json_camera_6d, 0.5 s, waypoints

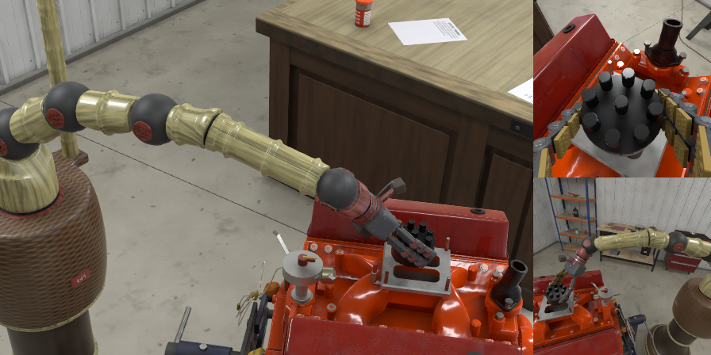R 321 143 1719, 66 43 62, 34 56 -76, 89. Camera 1482, 1 -80 -59
{"arm": {"position": [0.321, 0.143, 1.719], "rotation": [0.671, -0.708, -0.219, 0.342, 0.558, -0.756], "gripper": 0.089}}

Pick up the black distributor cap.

{"arm": {"position": [0.123, 0.119, 1.718], "rotation": [0.695, -0.661, -0.283, 0.230, 0.578, -0.783], "gripper": 0.077}}
